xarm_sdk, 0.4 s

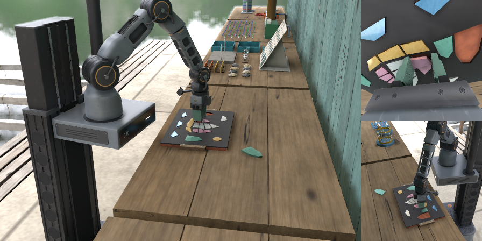R 321 337 860, 0 0 -100, 0 100 0, 39. Base. Camera 884 -1188 1506, -36 85 -38, 92 39 -2
arm.set_servo_cartesian([321.5, 336.7, 860.2, -179.7, 0.0, 179.8])
arm.set_gripper_position(352)
base.move(0.0, 0.0, 0.0)

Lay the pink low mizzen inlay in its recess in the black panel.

arm.set_servo_cartesian([321.1, 337.6, 856.9, -179.7, 0.0, 179.9])
arm.set_gripper_position(293)
base.move(-0.1, 0.0, 0.0)
